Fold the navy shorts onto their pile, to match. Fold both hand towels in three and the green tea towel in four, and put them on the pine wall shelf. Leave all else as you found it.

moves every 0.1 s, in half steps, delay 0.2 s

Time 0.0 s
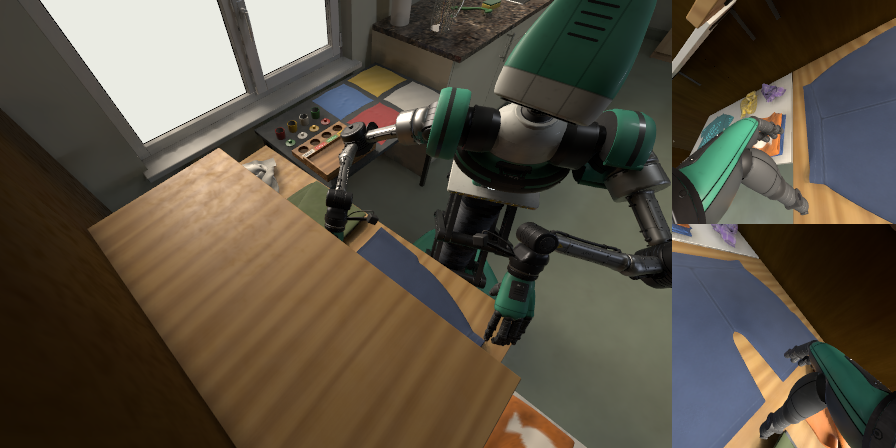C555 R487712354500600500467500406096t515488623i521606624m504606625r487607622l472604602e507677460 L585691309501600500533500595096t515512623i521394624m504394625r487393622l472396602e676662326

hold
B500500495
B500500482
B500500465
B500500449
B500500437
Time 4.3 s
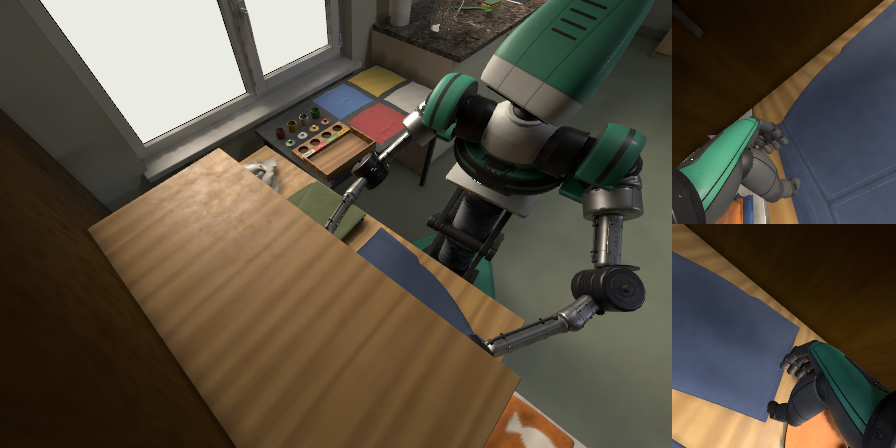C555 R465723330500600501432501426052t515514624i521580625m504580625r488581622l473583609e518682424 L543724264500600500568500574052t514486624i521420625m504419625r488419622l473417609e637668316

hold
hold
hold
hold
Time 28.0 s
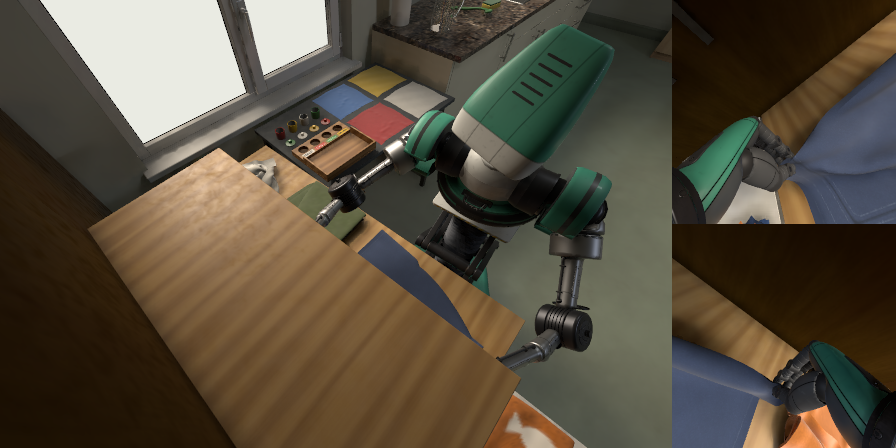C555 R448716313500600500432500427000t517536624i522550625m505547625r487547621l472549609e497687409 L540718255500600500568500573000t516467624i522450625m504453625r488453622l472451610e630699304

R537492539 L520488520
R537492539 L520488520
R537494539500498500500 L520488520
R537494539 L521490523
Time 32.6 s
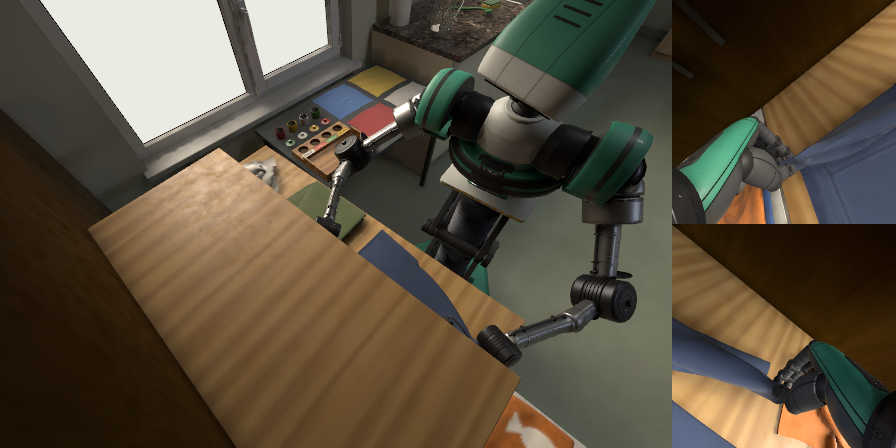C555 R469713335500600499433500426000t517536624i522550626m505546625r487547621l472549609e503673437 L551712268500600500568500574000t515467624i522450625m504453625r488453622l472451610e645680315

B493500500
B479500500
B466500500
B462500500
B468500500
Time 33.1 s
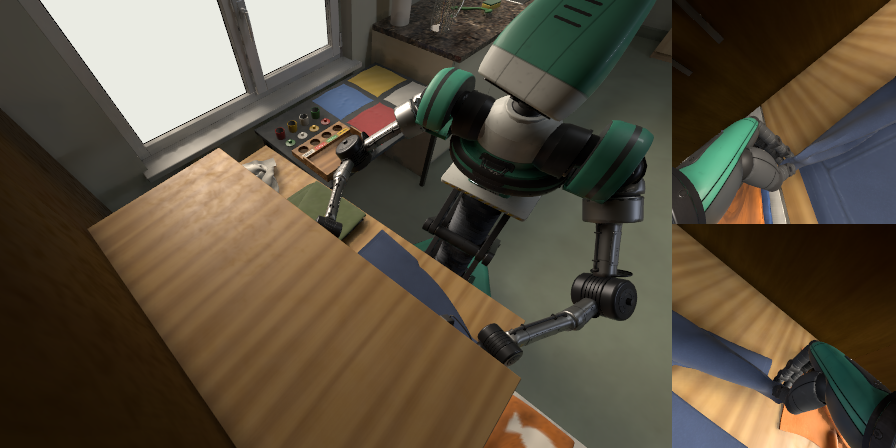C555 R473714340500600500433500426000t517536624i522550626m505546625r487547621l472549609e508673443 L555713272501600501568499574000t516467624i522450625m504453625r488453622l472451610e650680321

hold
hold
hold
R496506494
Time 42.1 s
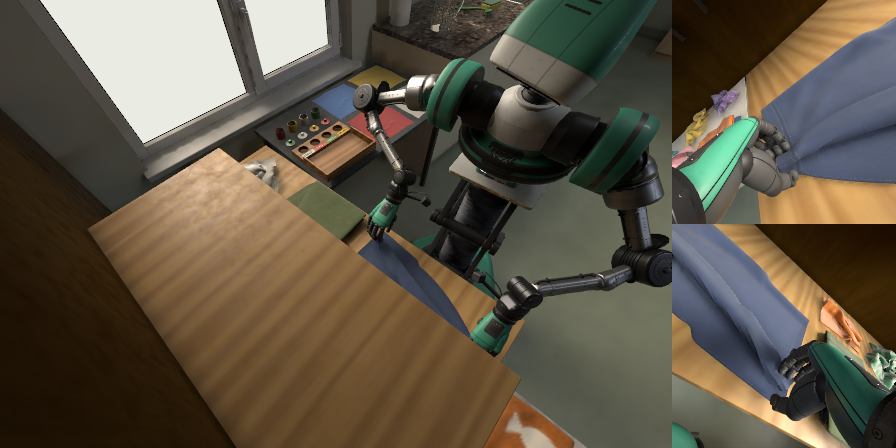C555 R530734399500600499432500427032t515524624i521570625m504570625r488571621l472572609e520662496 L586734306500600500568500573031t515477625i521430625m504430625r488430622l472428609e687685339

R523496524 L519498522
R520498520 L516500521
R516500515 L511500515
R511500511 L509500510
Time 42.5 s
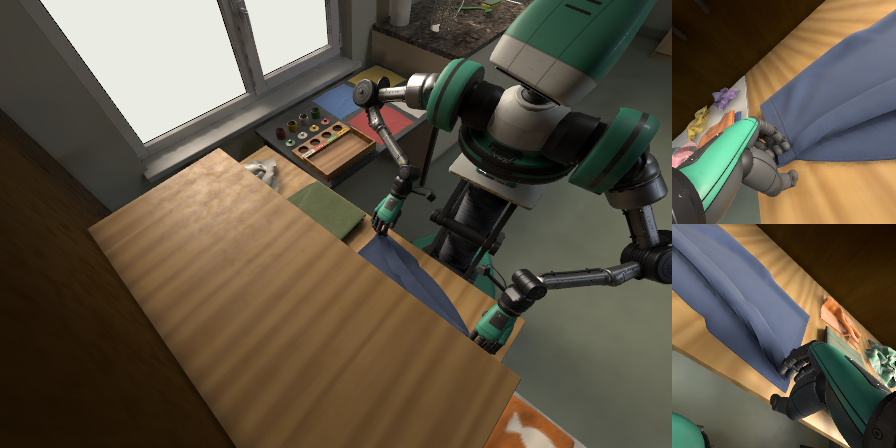C555 R534733403500600499432500427032t515524624i521570625m504570625r488571621l472572609e520659498 L590734311500600500568500573031t515477625i521430625m504430625r488430622l472428609e692684340

R504500506
hold
hold
Lm499500500
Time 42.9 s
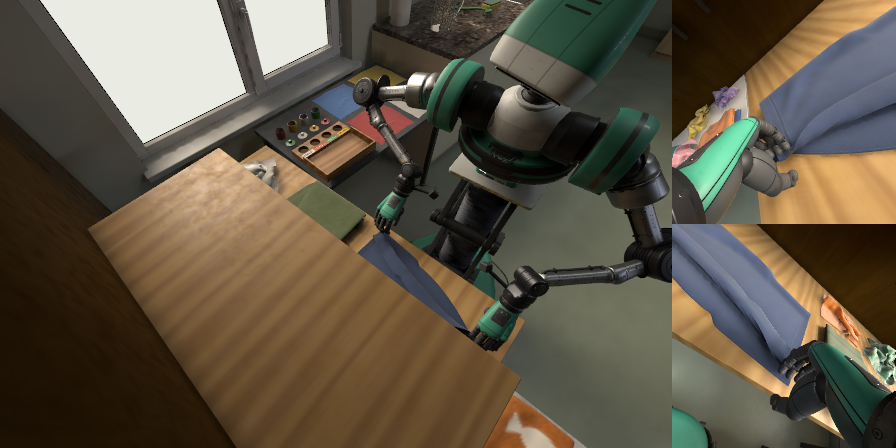C555 R536734405500600500432500427032t515524624i521570625m504570625r488571621l472572609e520658499 L591734312500600500568500573031t515477625i521430625m504430625r488430622l472428609e693684341

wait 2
L502500501500502500500t500505500i500494500m500493500r500494500l500494500
L501500503500506500500t500511500i500489500m500486500r500489500l501492500
Lt500516500i500484500m501479499r500486500l500484500
Lt500518500i500483500m501476498r500483500l500486499
Lt500514500i500487500m500487500r500486500l500489499
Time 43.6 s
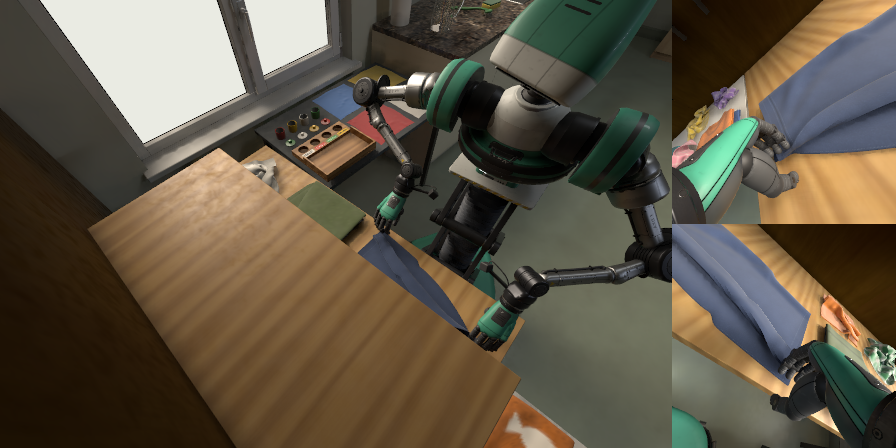C555 R536734405500600500432500427032t515524624i521570625m504570625r488571621l472572609e520658498 L591734312500600500570500571052t515486625i521420625m504417625r488420622l473418609e693683340

Lm500496501
Lm500503501r500497500l500497499
Ll500497499
hold
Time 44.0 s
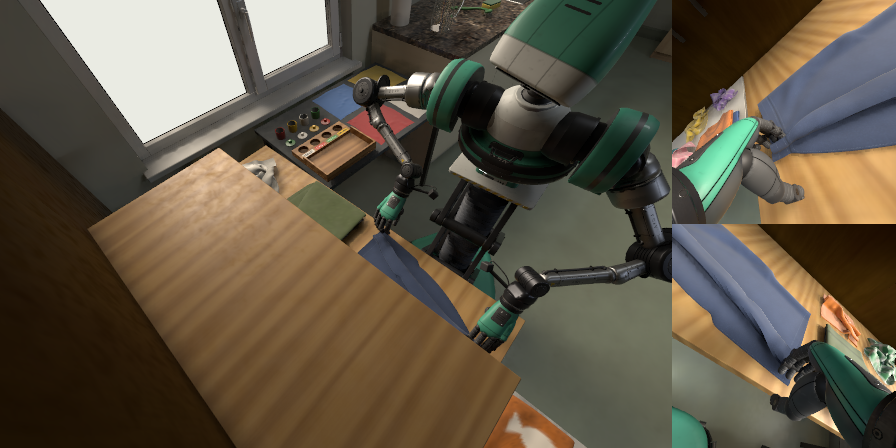C555 R536734405500600500432500427032t515524624i521570625m504570625r488571621l472572609e520658498 L591734312500600500570500571078t515499625i521407625m504405625r488406622l472407608e693683340

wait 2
R500498500503498497500 L504500501500502500500
R500498500506496496500 L505500504500506500500
R498498499508494495500 L506500507500510500500
R496496499510492491500 L507500509500512500500
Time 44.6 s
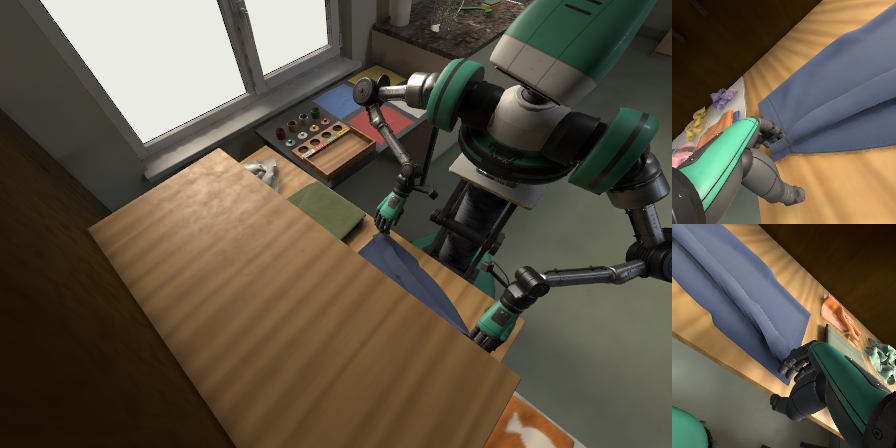C555 R536734405501600501433502426032t515524624i521570625m504570625r488571621l472572609e519657498 L592734312500600500571500571078t515500625i521407625m504407625r488406622l472405607e694682340

R494492500513490488500 L507500511500514500500
R491490501515490489500 L507502511500516500500
R490488503515490489500 L505502510500518500500
R488486504513488488500 L503502510500518500500
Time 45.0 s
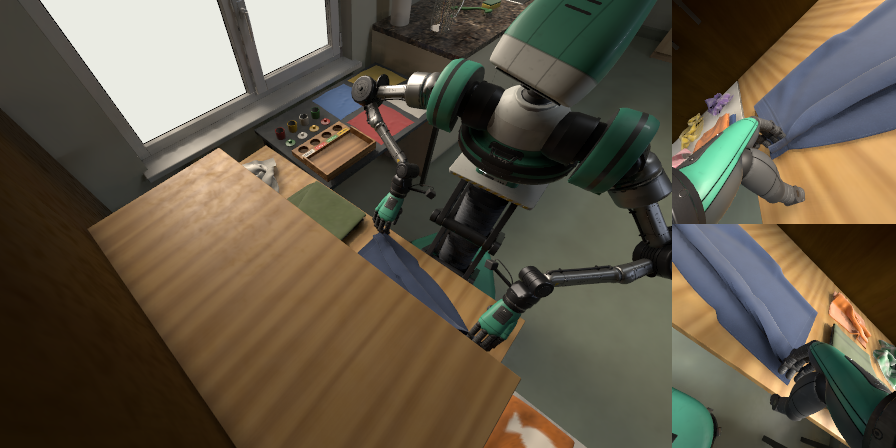C555 R535733405507599509437512423032t515524624i521570625m504570625r488571621l472572609e518656497 L593734314500600500577500564078t515500625i521407625m504407625r488406622l472405607e697680339

R483480504510486491500 L498500512500520500500
R477476504508486495500 L493502514500522500500
R470474506505486498500 L489502517500524500500
R464470506505486498500 L485502518500524500500
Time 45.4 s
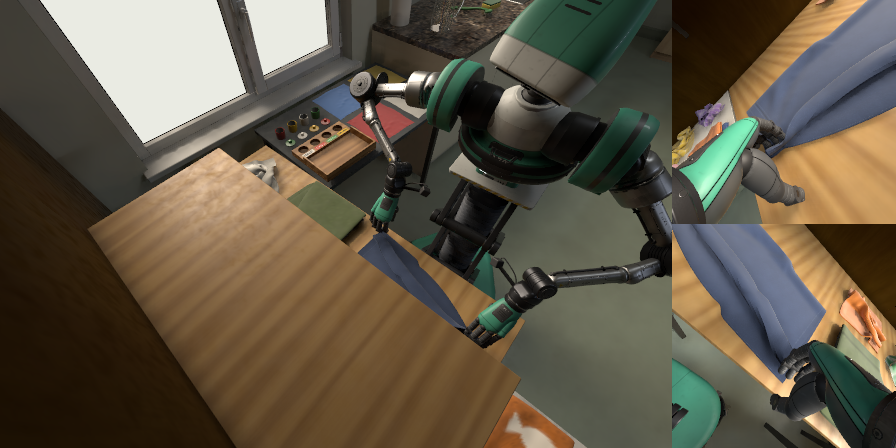C555 R532729407513597519446523419032t515524624i521570625m504570625r488571621l472572609e516651497 L593734317500600500586500551078t515500625i521407625m504407625r488406622l472405607e698677338

R461468507505486498500 L482502521500524500500
R462468505505486498500 L480500525500522500500
R462470505501486498500 L479500528500522500500
R462472505496488500500 L476498530500520500500
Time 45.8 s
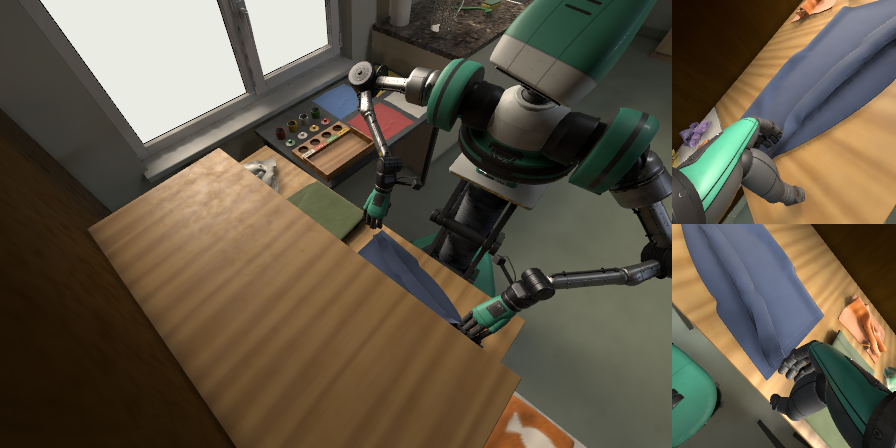C555 R524722408512596524455527415032t515524624i521570625m504570625r488571621l472572609e515642498 L589735321500600500593500536078t515500625i521407625m504407625r488406622l472405607e696677337

R464474506490488503500 L474500535500520500500
R461476507490488505500 L473498539500518500500
R461478507490488505500 L472500541500518500500
R461482507490488505500 L471498538500516500500
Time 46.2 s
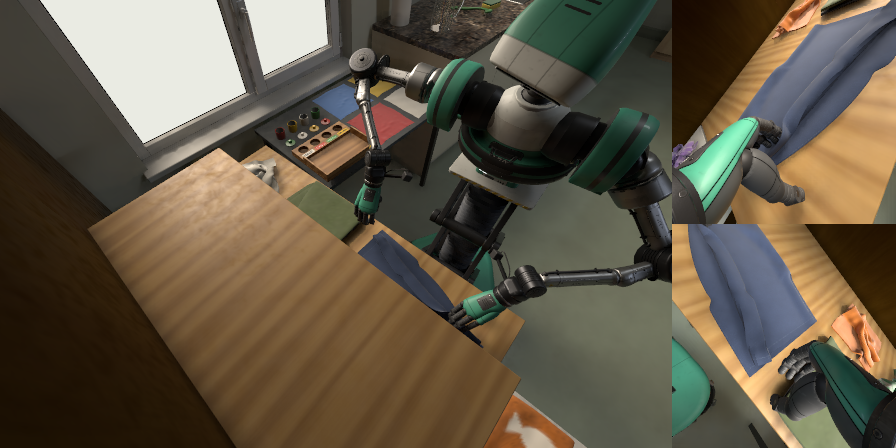C555 R517717409509597521461523411032t515524624i521570625m504570625r488571621l472572609e516630499 L585735327501600500597500524078t515500625i521407625m504407625r488406622l472405607e692680336

R462486509490488503500e514460509 L473500539500514500500
R464490510489486502500 L475498538500510500500
R464492510489486502500 L476500540500508500500
R466494511489486502500 L476498540500506500500
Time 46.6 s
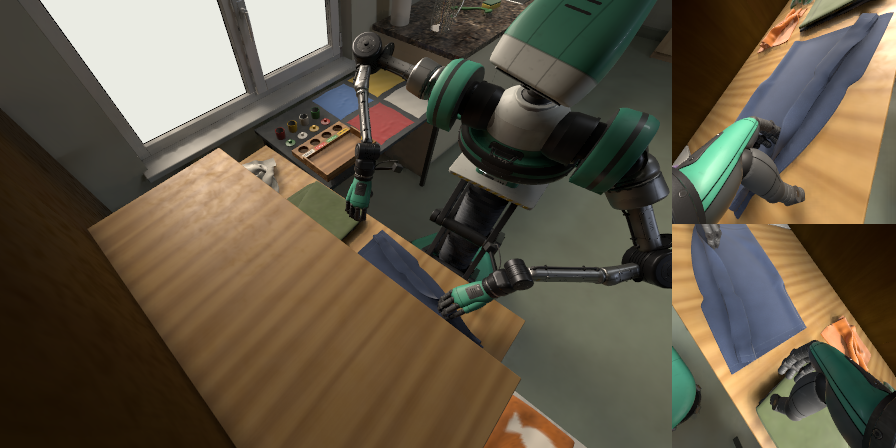C555 R509714410505599514469515406032t515524624i521570625m504570625r488571621l472572609e519622501 L579735335501600499599499514078t515500625i521407625m504407625r488406622l472405607e687684337

R469494510491486501500 L476500540502506501500
R470496506490488503500 L476498540502506501500
R473498505491490501500 L476500540500506500500
R477498504491490501500 L475500540500506500500
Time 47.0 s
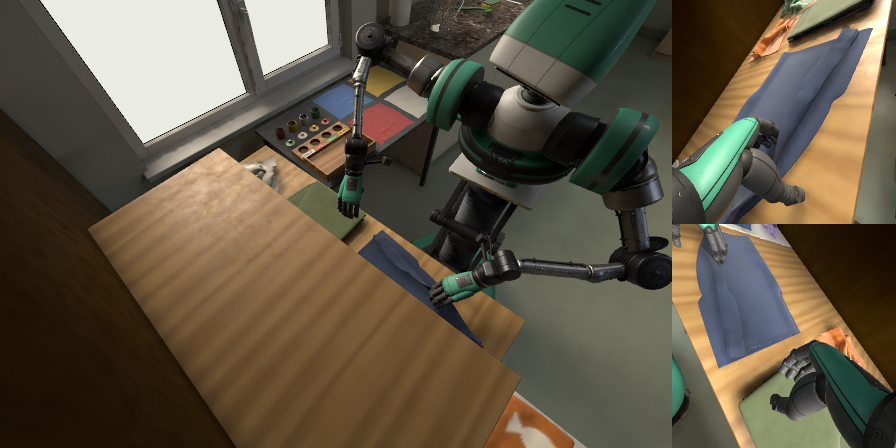C555 R501713412502600507479507402032t515524624i521570625m504570625r488571621l472572609e520617501 L574735344501600500600499509078t515500625i521407625m504407625r488406622l472405607e682688338

R480496503493492502500 L476500536500506500500
R482496502495492502500 L481500529
R489498502496494500500 L485498522499504502500
R494500500 L490498515
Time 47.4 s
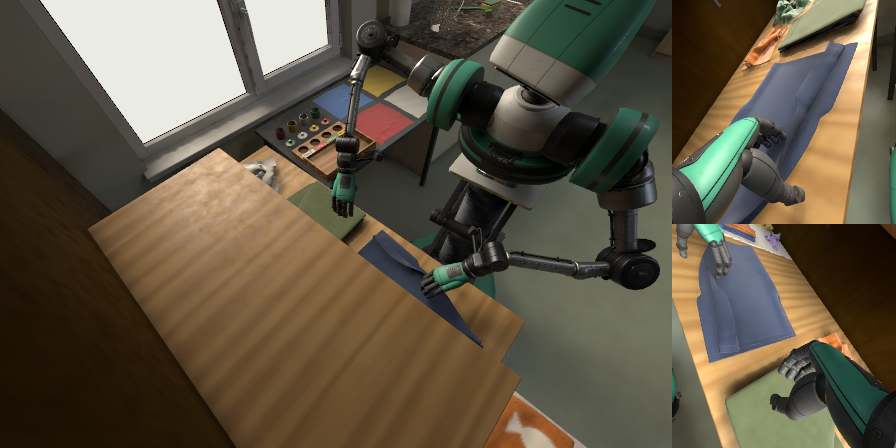C555 R497712412500600502484502401032t515524624i521570625m504570625r488571621l472572609e521617502 L569735351501600500600499505078t515500625i521407625m504407625r488406622l472405607e676691340

R498500499498498499500 L495500509
R500500500 L499500504
hold
hold
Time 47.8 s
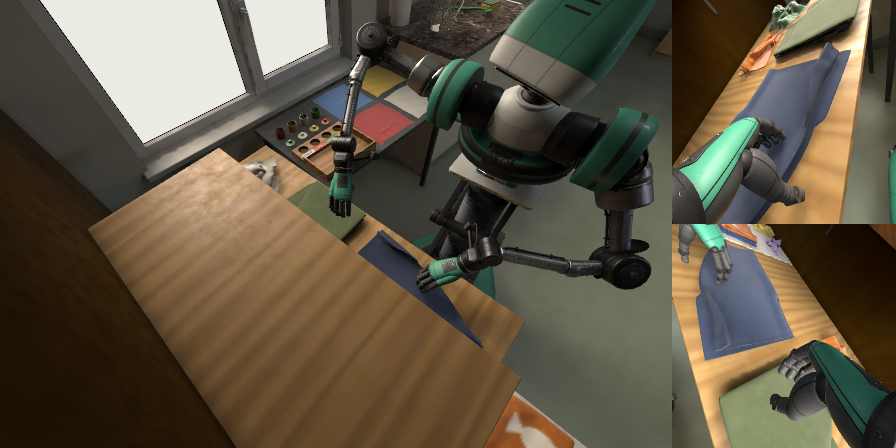C555 R496712412501600500487500401032t515524624i521570625m504570625r488571621l472572609e521618502 L567735353500600500600500504078t515500625i521407625m504407625r488406622l472405607e675692341

hold
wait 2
R509500488499496502500t500495500i500505500m500505500r500505500l500505500 L501486492500504500500t500496500i500505500m500506500r500505500l500505502
R520500475499492502500 L500470483500508500500t500490500i500511500m500511500r500511500l500510502
R536500460500484500500 L501456468500512500500t500489500i500512500m500512500r500511500l500511502
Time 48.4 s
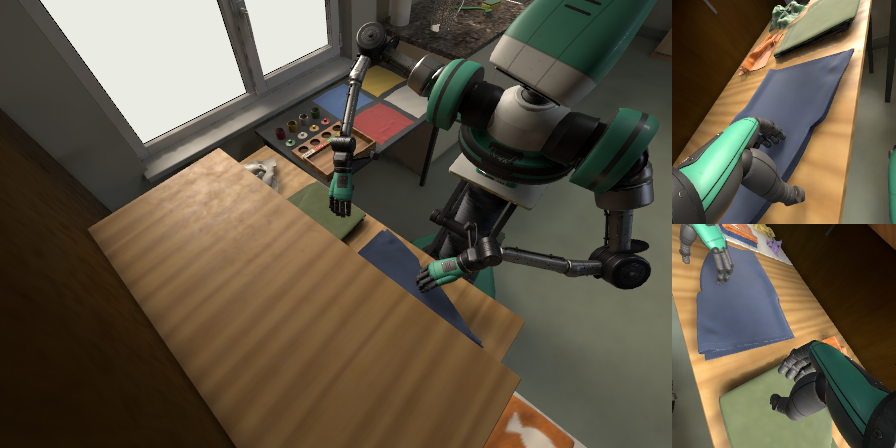C555 R496712412500600500487500401032t515524624i521570625m504570625r488571621l472572609e521618502 L568735353500600500600500504078t515500625i521407625m504407625r488406622l472405607e675692340

R547498449500480500500 L504454461503514499500t500490500i500512500m500512500r500512500l500511500
R558498436499478502500 L507460447503518499500t500490500i500505500m500505500r500505500l500505500
R565500428499478502500 L509474441500520500500i500505500m500505500r500505500l500505500
R569502425500476500500 L512484434500520500500t500497500i500503500m500502500r500503500
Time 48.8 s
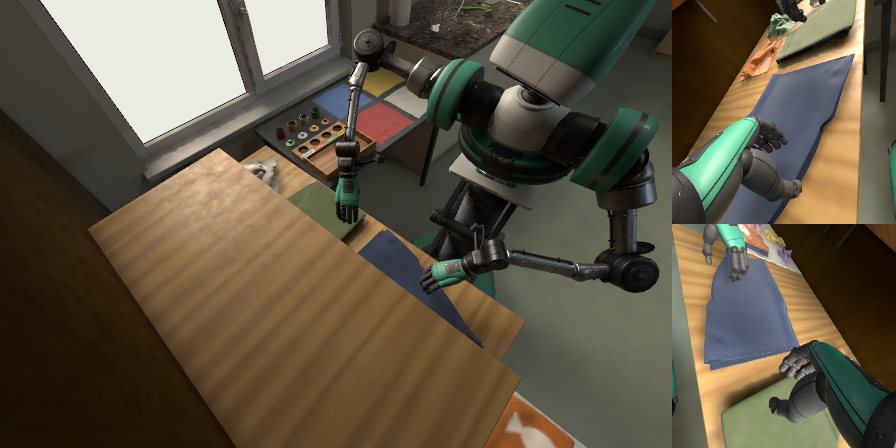C555 R503712403500600500499500400041t515519624i521575625m504575625r488576621l472577609e517628500 L568726347500600500600500495052t515488625i521421625m504421625r488420622l472419609e675686334

R569502425500476500500 L514488433500518500500t501484497i500512498m500507499r500503500
R570504426498478499500 L515488431500518500500t500500499i500501500m500501500
R570506426497478501500 L517490432500518500500t500488497i500506499m500504499
R570508426499476502500 L519492432500520500500t499506501i500495501m500498501
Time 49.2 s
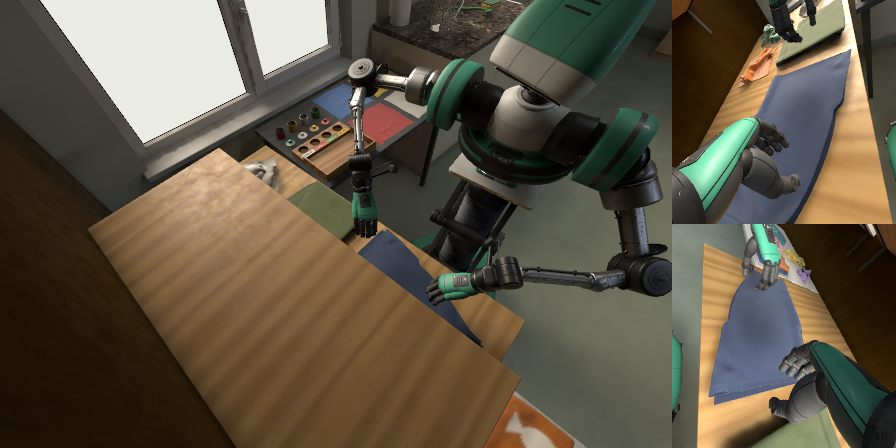C555 R518713388500600501515501401042t515519624i521575625m504575625r488576621l472577609e514652493 L571723334501600500598499481034t516477624i521429625m504426625r488424622l472422609e677680329

R572508427500476500500 L518492434500520500500
R572508427498478499500 L516494435500520500500
R572510427498478499500 L513494437500518500500m500499500
R572510427498478499500 L511496442500518500500
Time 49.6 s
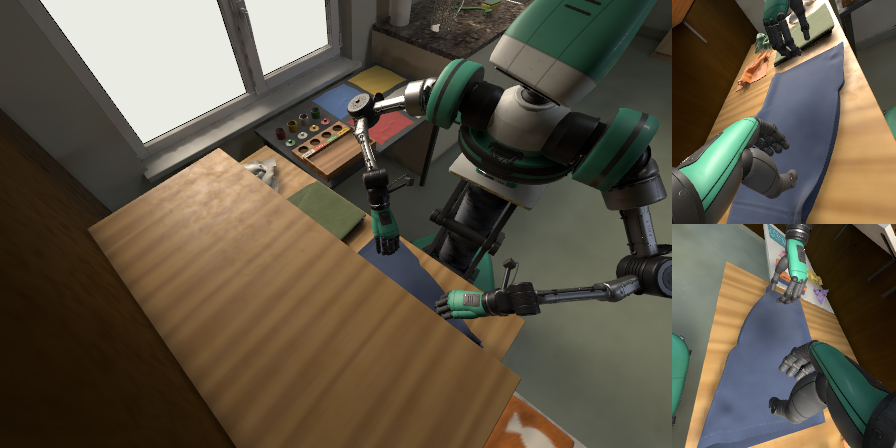C555 R532715373500600500531501405042t515519624i521575625m504575625r488576621l472577609e515671477 L574722320500600500595500468039t515479624i521426625m504425626r488424622l472422609e677677327

R572508427500478500500 L509498448500518500500t500501500
R572508427500480500500 L506498451500518500500
R572508427498482499500 L504500455500516500500
R572508427498484499500 L503500456500514500500
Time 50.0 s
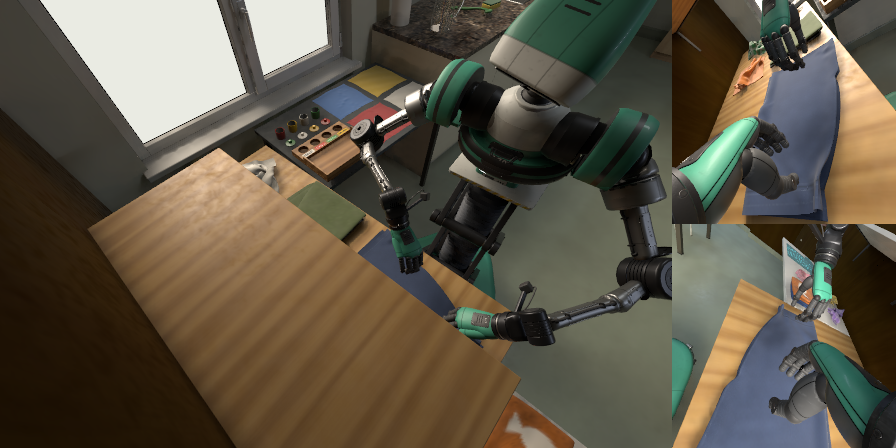C555 R547717358500600501546501411042t515519624i521575625m504575625r488576621l472577609e518681457 L576721308500600500590500456041t515481624i521425625m504425626r488424622l472422609e673675325

R572508427498486499500 L500500460498514499500
R572508427498486499500 L500500461498512499500
R572508427498488499500 L500502461500512500500
R572508427497488501500 L500504461500512500500
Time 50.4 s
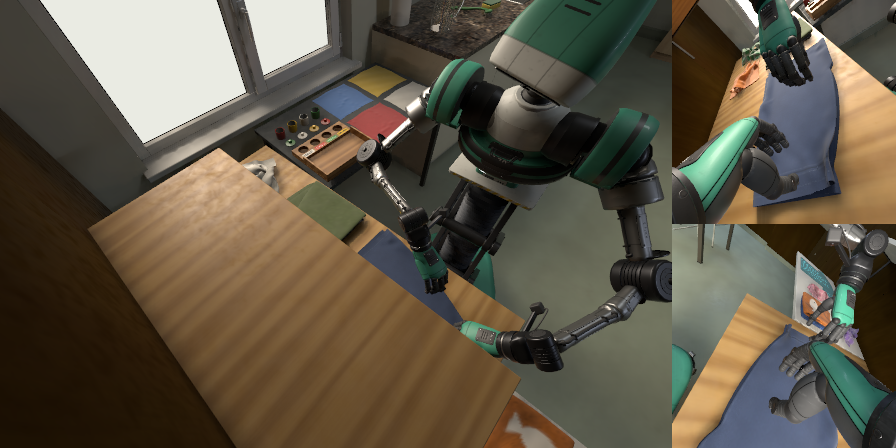C555 R562719343500600501556501417042t515519624i521575625m504575625r488576621l472577609e524685439 L577721299500600500585500447041t515481624i521425625m504425626r488424622l472422609e667674323

R573510425498486499500 L498504465500514500500
R573510425498486499500 L497504467498512499500
R572510429498488499500 L496504471498512499500
R565508435498490499500 L495506474498512499500
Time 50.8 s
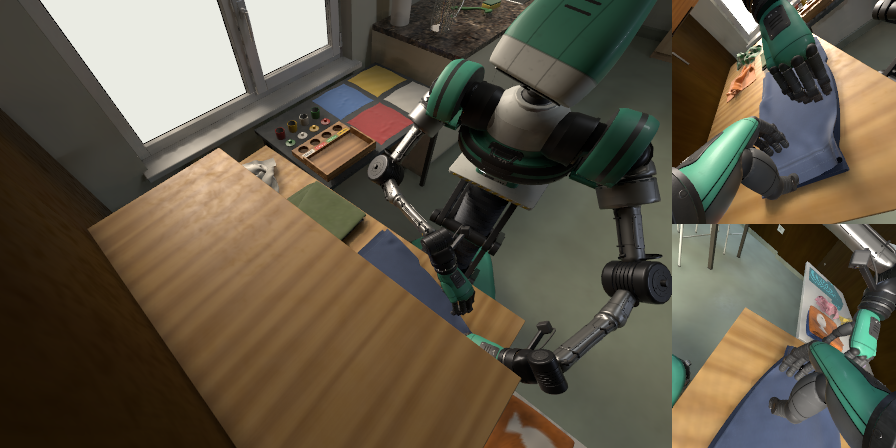C555 R577721327500600501564501423042t515519624i521575625m504575625r488576621l472577609e534685421 L577722292500600501579500439041t515481624i521425625m504425626r488424622l472422609e660672321

R558508443498490499500 L495506479500510500500
R544506457498492499500 L495504485500508500500
R530504471498494499500e518480468 L497502490
R515502484e504484484
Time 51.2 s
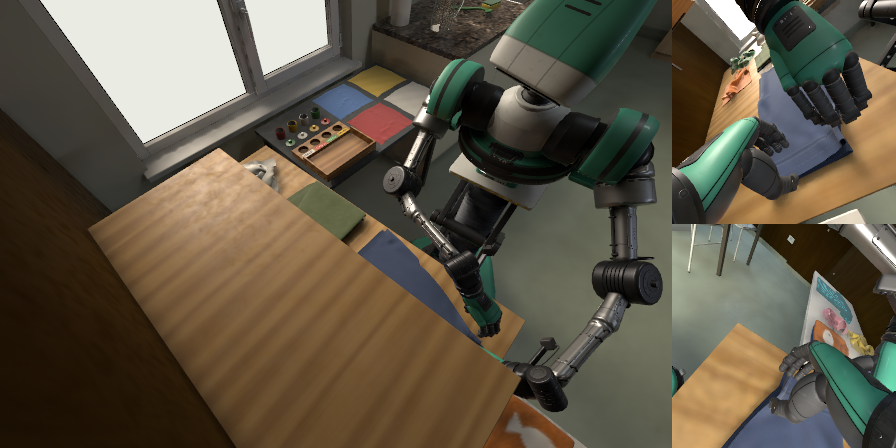C555 R591723314499600501570501429042t515519624i521575625m504575625r488576621l472577609e545682408 L576723286500600501574500433041t515481624i521425625m504425626r488424622l472422609e653671321

hold
L500500500
hold
R500500500
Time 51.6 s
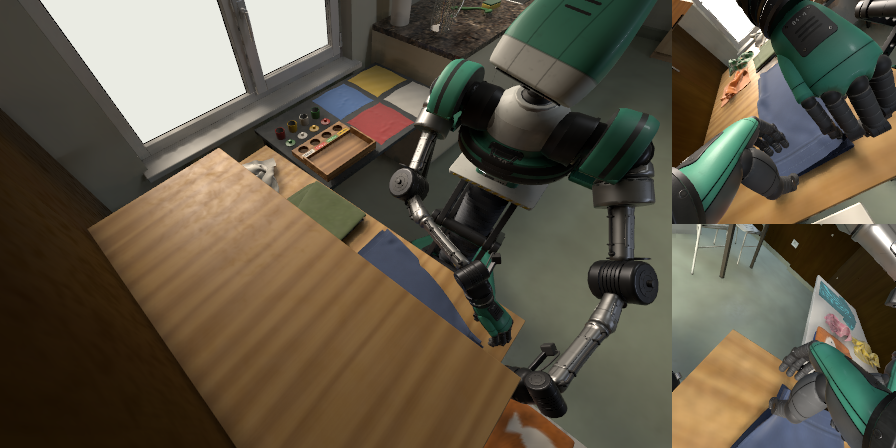C555 R593723312499600500571501430042t515519624i521575625m504575625r488576621l472577609e545679406 L575723286501600500574500432041t515481624i521425625m504425626r488424622l472422609e652670321

B505500500
B514500500
B523500500
B528500500
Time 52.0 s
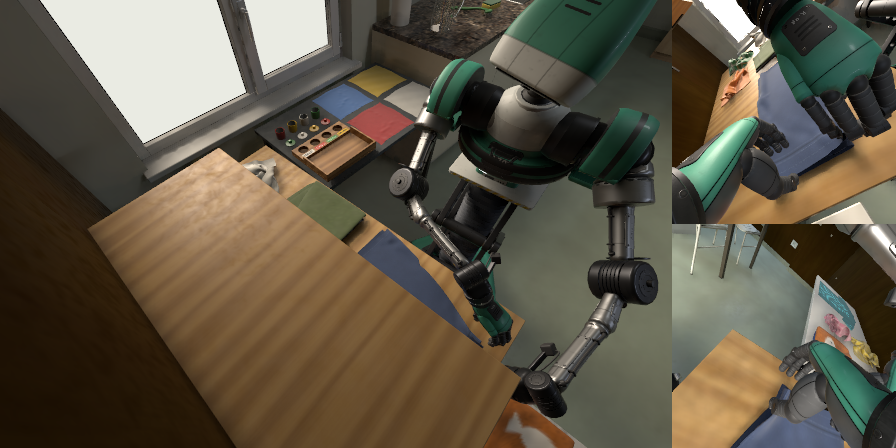C555 R593723311499600500571500430042t515519624i521575625m504575625r488576621l472577609e544680404 L575723285500600500574500432041t515481624i521425625m504425626r488424622l472422609e651670319

B528500500
B524500500
B515500500
hold
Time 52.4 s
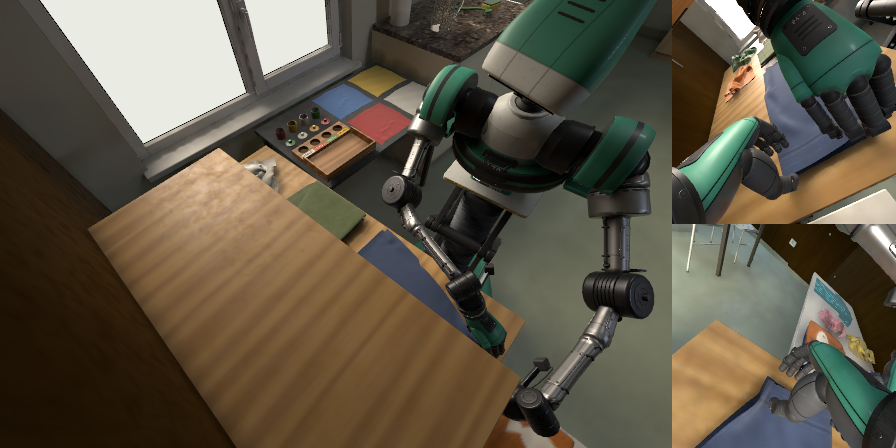C555 R584724301500600500571500429042t515519624i521575625m504575625r488576621l472577609e537680396 L567724275501600501574500432041t515481624i521425625m504425626r488424622l472422609e644670311

hold
hold
hold
hold
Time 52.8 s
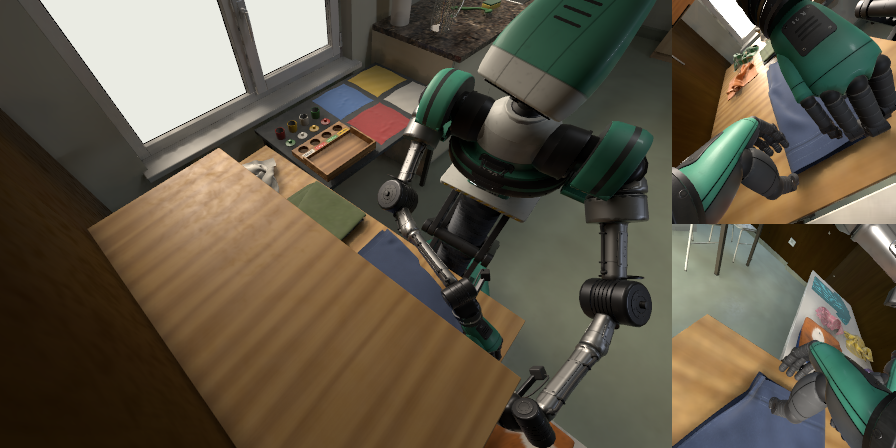C555 R584723301500600500571500430042t515519624i521575625m504575625r488576621l472577609e536680395 L566723275501600500574500432041t515481624i521425625m504425626r488424622l472422609e643670310

hold
hold
hold
R503504499 L501502503
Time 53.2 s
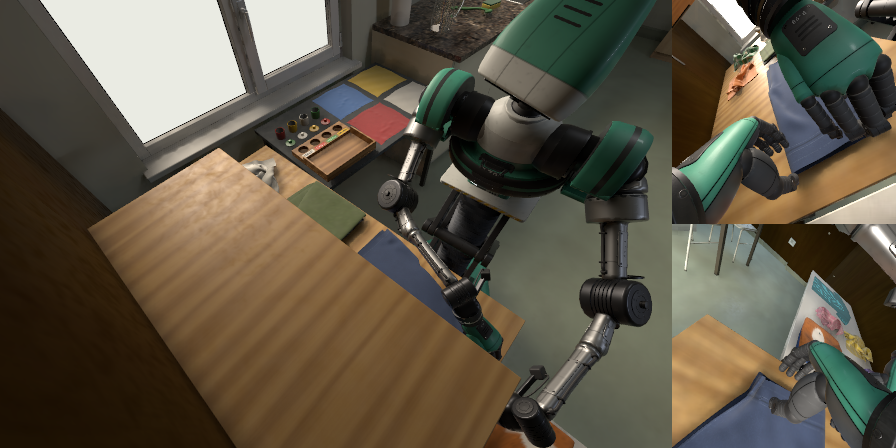C555 R584724300500600500571500430042t515519624i521575625m504575625r488576621l472577609e536680395 L566724274501600500574500432041t515481624i521425625m504425626r488424622l472422609e643670310

R504510495e500492494 L500510504
R507518492500498500500e502488490 L500518506
R506522489e504488489 L500522506
R508528490501496498500e505490487 L500528506
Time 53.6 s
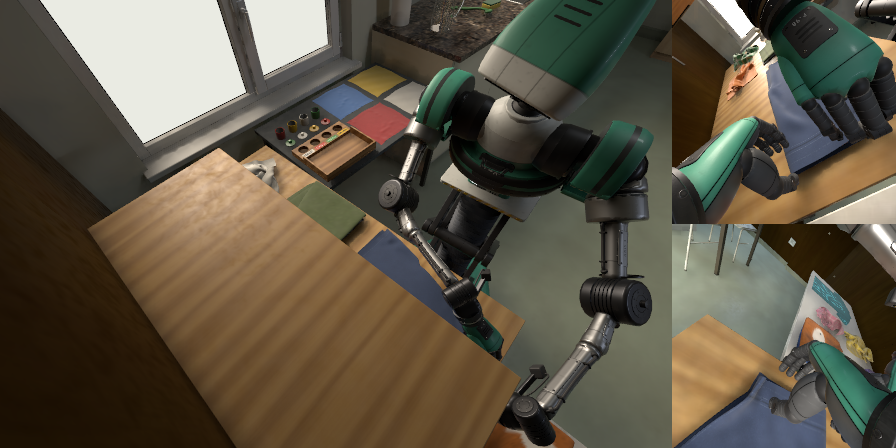C555 R584725300500600500571500430042t515519624i521575625m504575625r488576621l472577609e536678394 L566725275501600500574500433041t515481624i521425625m504425626r488424622l472422609e643671310

R507532494e502490488 L499532504499500502500
R505534498500498500500e503494493 L499532504
R503528499498498499500e503496497 L499528502
R502522501e501496496 L499522502
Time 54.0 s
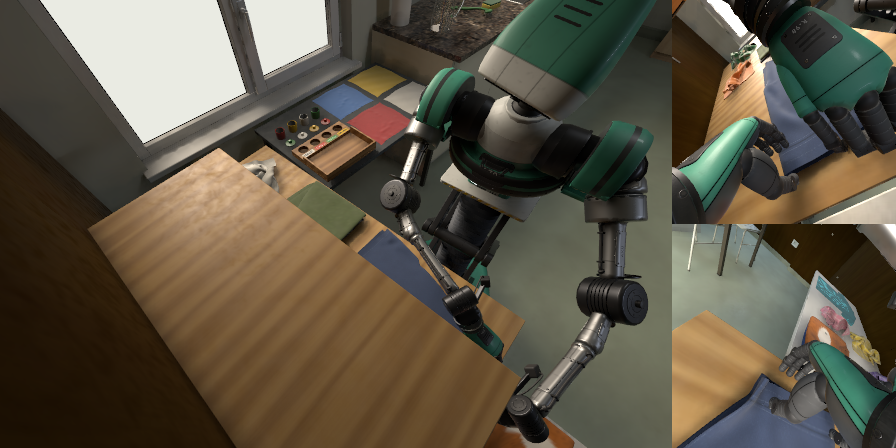C555 R585731298500600501572500431042t515519624i521575625m504575625r488576621l472577609e537676391 L566731276500600500574500432041t515481624i521425625m504425626r488424622l472422609e642673311

R500516500500498500500e500494496 L499516502
hold
R500502500 L500504500
hold
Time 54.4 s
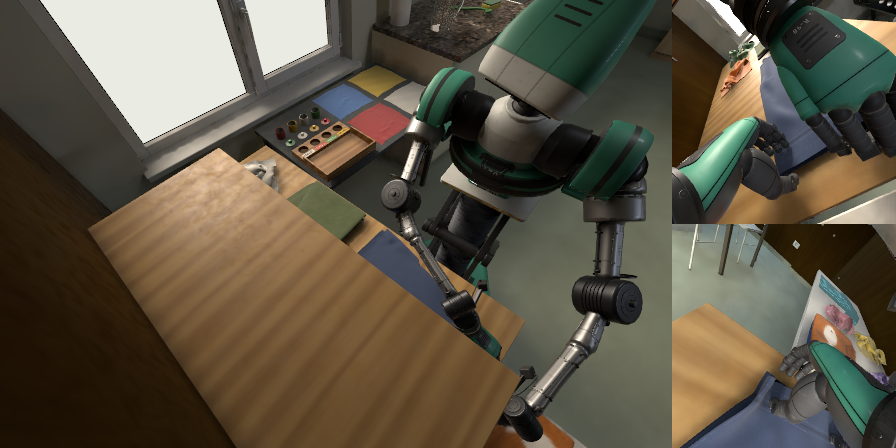C555 R586735298500600500574500432042t515519624i521575625m504575625r488576621l472577609e538676391 L566735276500600500574500432041t515481624i521425625m504425625r488424622l472422609e641674312

hold
Rt500499500
R500502500 L500502500
R500506500 L500504500
R500506500 L500506500
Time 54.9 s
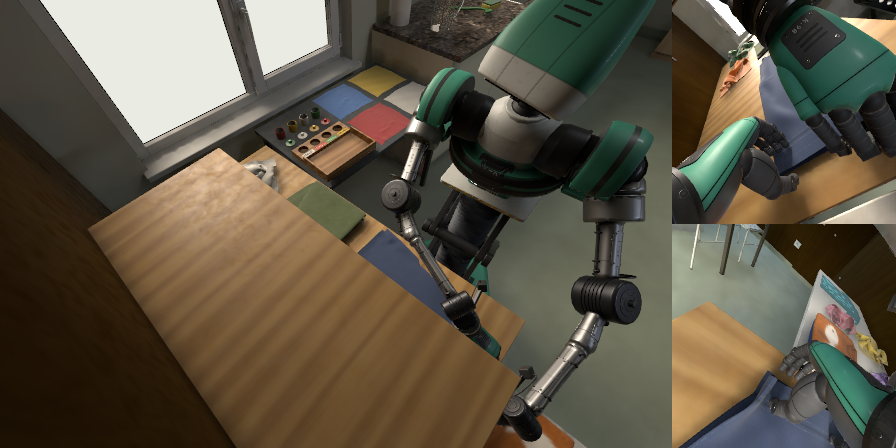C555 R586735298500600500573500432042t515519624i521575625m504575625r488576621l472577609e538676391 L566736276500600500574500432041t515481624i521425625m504425625r488424622l472422609e641674312

R500506500 L500506500
L500506500
R500506500
hold
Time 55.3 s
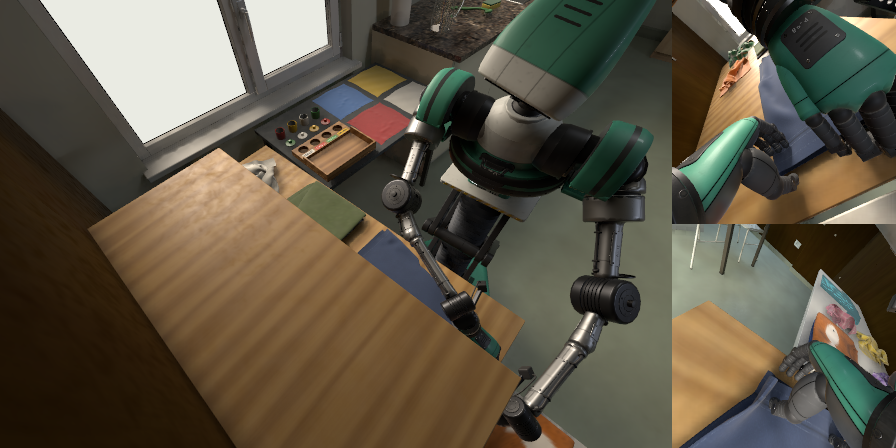C555 R586736298500600500573500432042t515519624i521575625m504575625r488576621l472577609e538676391 L566736276499600500574500432041t515481624i521426625m504425625r488424622l472422609e641674312

L500506500i500499500
R497506501 Lm499499500
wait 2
Li501498500
Rt500502500i500498500m500498500r500498500l500498500 Lt500497500i500502500m500502500r500503500l500503500
Rt500504500i500495500m500496500r500495500l500495500 Lt500495500i500504500m500504500r500505500l500505500
R500506500m500496500 Lr500505500
Rt500504500i500495500m500496500r500496500l500495500 Lt500496500i500504500m500504501r500505500l500505500
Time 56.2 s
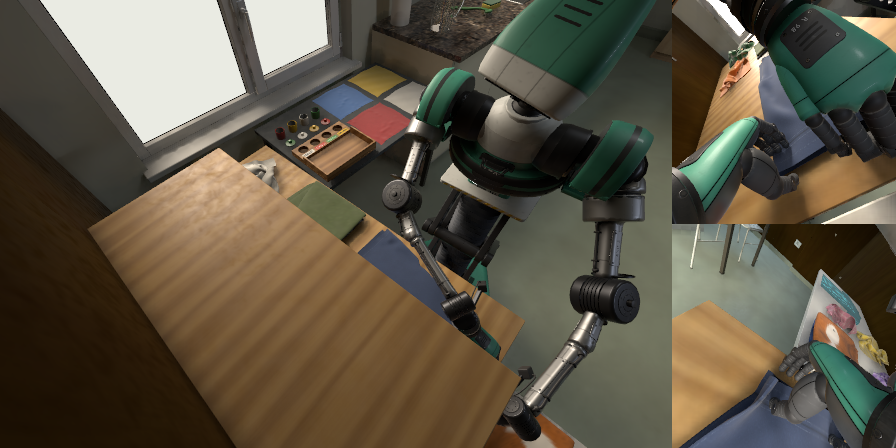C555 R586736298500600500573500432040t515519624i521574625m504574625r488575621l472576609e538676391 L566736277499600500574501432039t515480624i521426625m504426625r488425622l472423609e641674312

Rt500504500i500495500m500496500r500496500l500495500 Lt500496500i500504500m500504500r500505500l500505500
Ri500495500m500496500r500496500l500495500 Lt500496500i500504500m500504500r500506500l500505500
Rt500505500i500495500m500496500r500496500l500495500 Lt500496500i500504500m500505500r500506500l500505500
Ri500495500m500496500r500496500l500495500 Lt500496500i500505500r500506500l500505500
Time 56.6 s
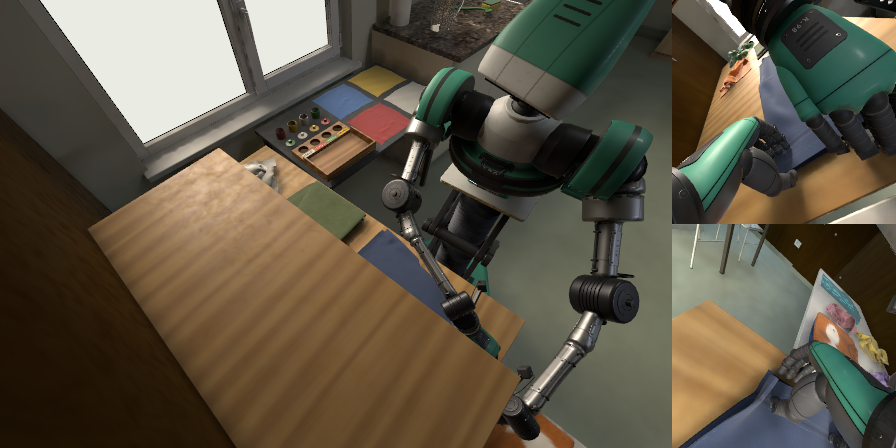C555 R585736298500600500573501432033t515521624i521568625m504569625r488569621l472570609e538676391 L565736277499600500574501432030t515475624i521430625m504430625r488432622l472430609e640674312

Rt500505500i500495500m500496500r500496500l500495500 Lt500496500i500505500m500505500r500506500l500505500
Rt500506500i500495500m500496500r500496500l500494500 L504508495t500496500i500505500m500505500r500506500l500505500
Ri500495500m500496500r500496500l500494500 Lt500496500i500506500m500505500r500506500l500505500
Rt501507500i500495500m500496500r500496500l500494500 Lt500496500i500506500m500506500r500506500l500505500
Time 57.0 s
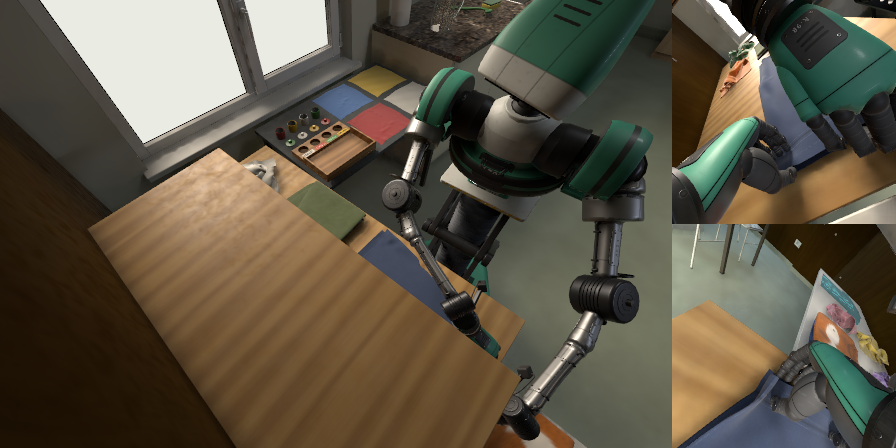C555 R586736298500600500573501432026t515523625i521562625m504564625r488564621l472564609e538676391 L565736277499600500574501432022t515471624i521433626m504433625r488439622l472436609e640674312

Rt501507500i500494500m500495500r500496500l501494500 Lt500495500i500507500m500506500r500506500l500506500
Rt501503499i500494499m500495500r500496500l501494500 Lt500495500i500507500m500506500r500506499l500506500
Ri500493499m500495500r500496500l500494500 Lt500495500i500508499m500506499r500506499l501506500
Ri500492499m500495500r500495500l500494500 L506508496t500495500i500509499m500506499r500506500l501506500
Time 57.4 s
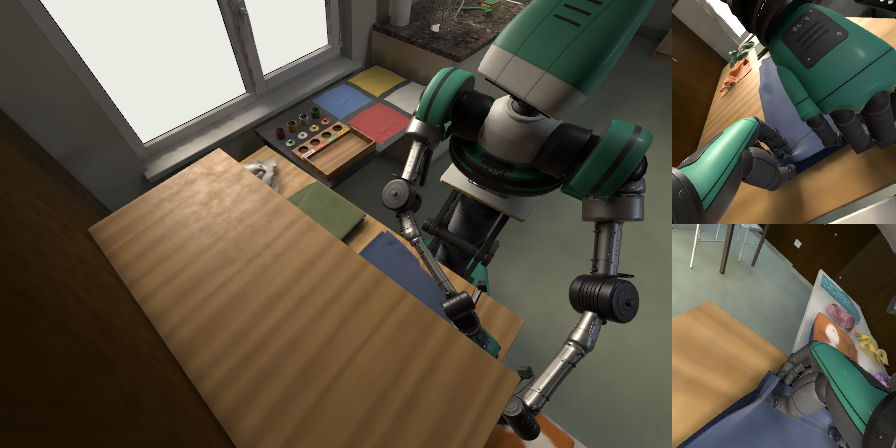C555 R586736298500600500573500432018t514526625i521558626m504559625r488559621l472556609e538676391 L565736277499600500574501432013t515466625i521438626m504438626r488446622l472443609e640674312

R500506500m500495500r500495500 Lt500495500i500509499m500506500l500506500
Ri499492498m500495500r500495500 Lt500494500i500508499m500505500
R500506500m500494499r500495500 Lt500493500i500503499m500506500
Rm500494499r500495500 Lt500492499m500507499
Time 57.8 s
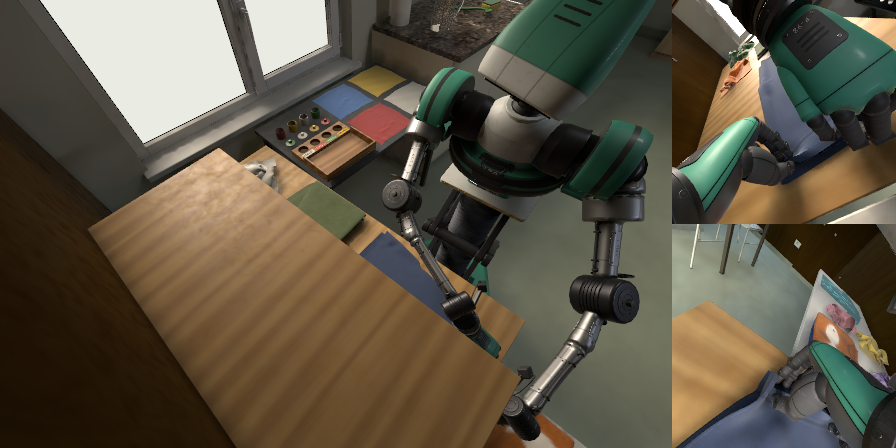C555 R586736298500600500573500432012t514525624i521551626m504554626r488554622l472550610e538676391 L565736277499600500574501432003t515462625i521445627m504443626r487452622l472450610e640674312

R500508500t501504500i500500501m500499499r500495500 Lt500488496i499509497m500504498
Rt502521495i499491497m500496498 L505508498t503472487i498519493m501508495
Rt504537486i498482492m501492495 Lt505458475i497528488m501512493
Rt507546477i497476487m501487493 Lt507453470i498530485m501513493
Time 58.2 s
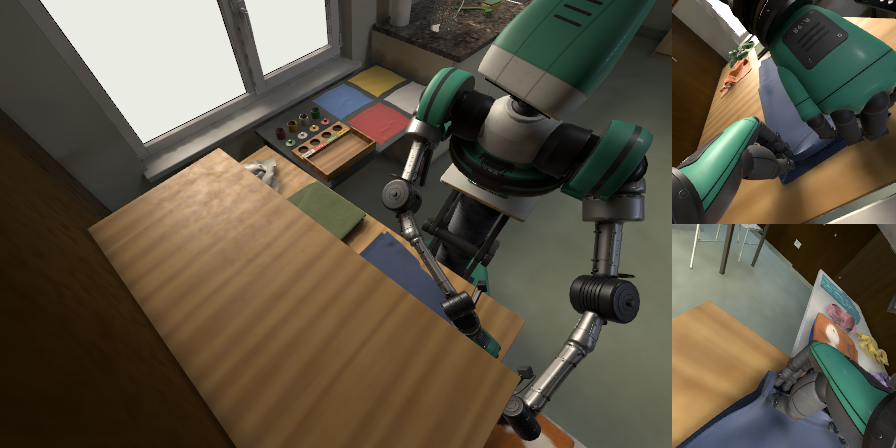C555 R586736298500600500574500432007t514528624i521548625m504550625r487548622l472549609e538676391 L565736277499600500574501432000t515460626i520446627m504446626r488453622l472451609e641674312

R501506498t507542477i497478487m501488493 L501506496
Rt507541478m501489494 Lt507454471
R500506500t507541478m500488494
L503508499
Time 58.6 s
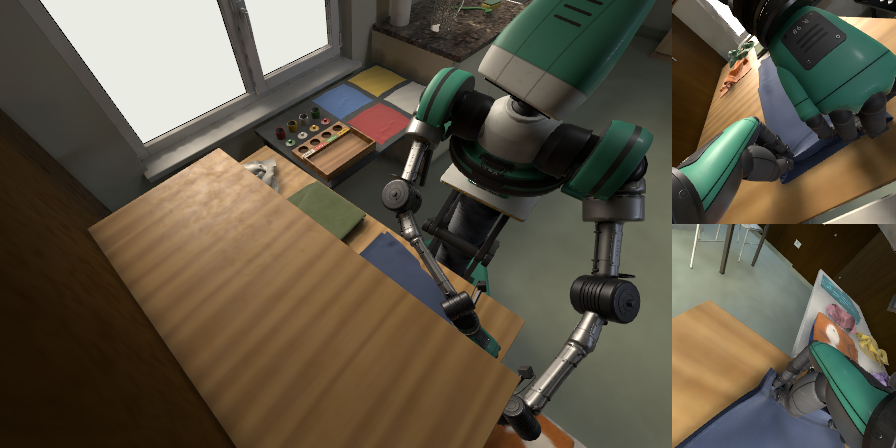C555 R586736298500600500573500432000t514535623i521546624m506547624r487547622l472549609e538676391 L565736276499600500574500432000t515459625i521446627m502448625r488453622l472451609e641674312

Rt508540478m502487494
R500506500
R500508500m502487493
Rt508540477
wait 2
R500506500
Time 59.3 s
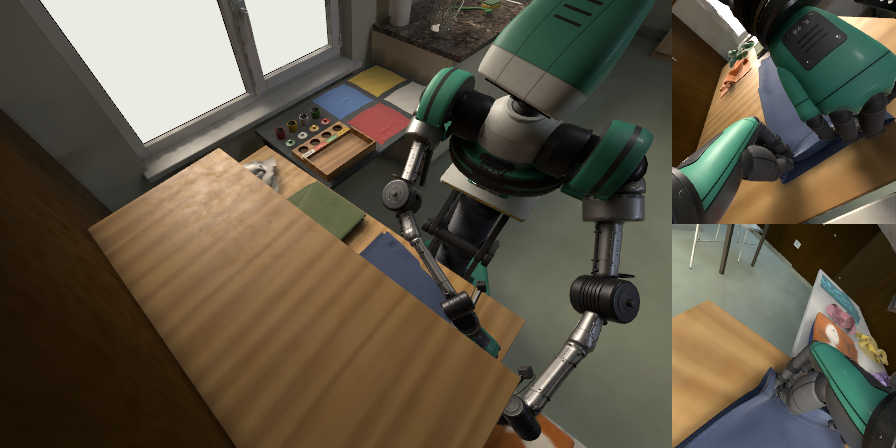C555 R586736298500600500573500432000t513538623i521547624m504547625r487547622l472549609e538676391 L565736277499600500574500432000t515459625i522446627m502448625r488453622l472451609e641674312

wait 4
R500508500 L503506499
hold
hold
hold
R499500502 L503502499
R499494502e490490498 L501494498
R499482502e480480497 L500482500501502498500
R499472504e474472495 L497472501
R495462509e469470497 L496464505
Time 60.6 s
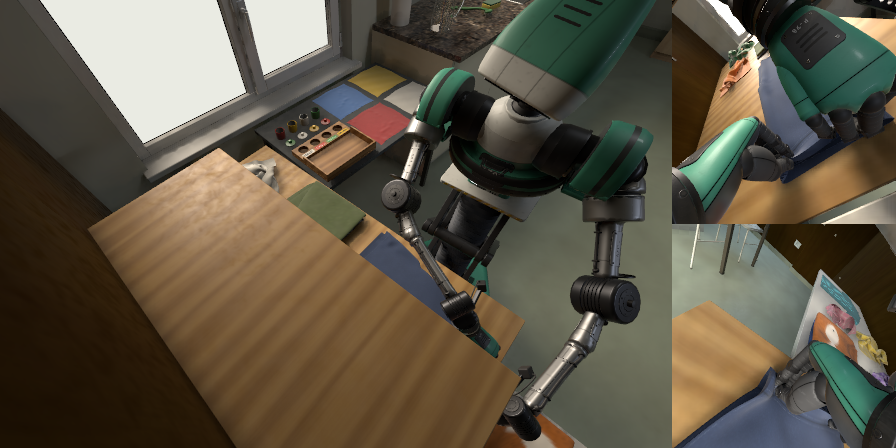C555 R585735298500600500573500432000t513538623i521547625m504548626r487547622l472549609e536674390 L566735276500600500574500432000t515459625i522446627m502448625r488453622l472451609e641674312

R492458510e471472502 L493458508m503511494
R489462511e474482505 L490460509
R489468511e478488507 L489466511
R490476509503500499500 L490476509
